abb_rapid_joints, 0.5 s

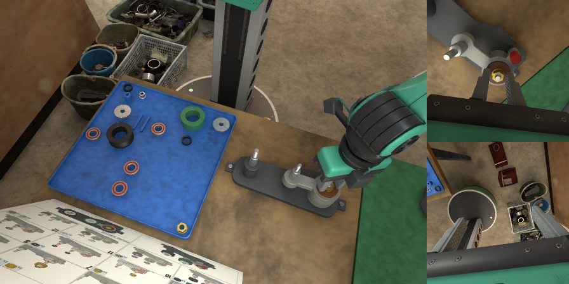R joints 117 76 -84 123 -66 113 -128, 398 -379 1161, 0 0 -100, 0 -100 0, 110. L joints 111 77 -119 114 -90 80 73, 484 437 919, 0 0 -100, -60 80 0, 26. Torso joints 605. Camera 822 317 1472, -48 -20 -85, -44 89 4
T_ROB_R: MoveAbsJ [117.0,76.1,-84.0,122.5,-65.6,112.8,-128.3], vmax, fine, tool0;
T_ROB_R: g_MoveTo 110.0;
T_ROB_L: MoveAbsJ [110.8,76.6,-119.5,114.1,-89.6,79.6,73.1], vmax, fine, tool0;
T_ROB_L: g_MoveTo 26.0;
Set_torso [604.6];

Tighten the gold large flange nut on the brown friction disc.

T_ROB_L: MoveAbsJ [110.8,76.6,-119.5,114.1,-89.5,79.6,73.2], vmax, fine, tool0;
T_ROB_L: g_MoveTo 0.0;
